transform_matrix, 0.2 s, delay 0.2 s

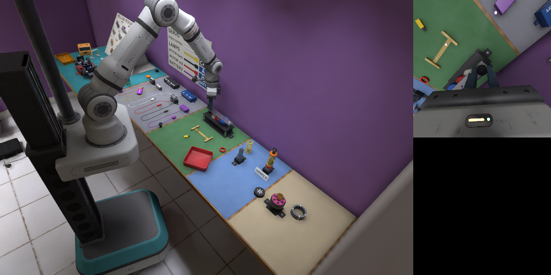R 583 121 94, 0 -1 -100, 40 92 -1, 22. Base. Camera 108 -852 853, 32 66 -67, 92 -38 7
matrix: -0.917 0.398 0.004 0.583 0.398 0.917 -0.009 0.121 -0.007 -0.007 -1.000 0.094; gripper: 0.022
base: 0.000 0.000 0.000

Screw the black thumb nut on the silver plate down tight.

matrix: -0.214 0.977 0.009 0.581 0.977 0.214 -0.003 0.122 -0.005 0.008 -1.000 0.093; gripper: 0.019
